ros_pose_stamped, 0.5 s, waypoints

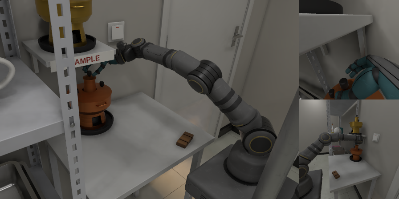R 635 288 1042, -10 83 -55, 99 12 2, 44, tips 12 11 105, 18 67 106, 4 68 105. Base. Camera -160 712 1427, 63 -60 -49, -66 -75 7
pose: {position: {x: 0.6349, y: 0.2881, z: 1.0418}, orientation: {x: -0.580, y: -0.663, z: -0.319, w: 0.351}}
gripper: {position: 0.0436}
thumb: {thumb_x: 0.0124, thumb_y: 0.0112, thumb_z: 0.1047}
index: {index_x: 0.0181, index_y: 0.0673, index_z: 0.1057}
middle: {middle_x: 0.0036, middle_y: 0.0675, middle_z: 0.1054}
base: {forward: 0.0000, left: 0.0000, turn_left: 0.000}

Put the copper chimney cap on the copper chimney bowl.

pose: {position: {x: 0.6410, y: 0.2336, z: 1.0907}, orientation: {x: -0.580, y: -0.663, z: -0.319, w: 0.351}}
thumb: {thumb_x: 0.0124, thumb_y: 0.0113, thumb_z: 0.1047}
index: {index_x: 0.0180, index_y: 0.0667, index_z: 0.1054}
middle: {middle_x: 0.0037, middle_y: 0.0676, middle_z: 0.1054}
base: {forward: 0.0001, left: -0.0001, turn_left: 0.000}
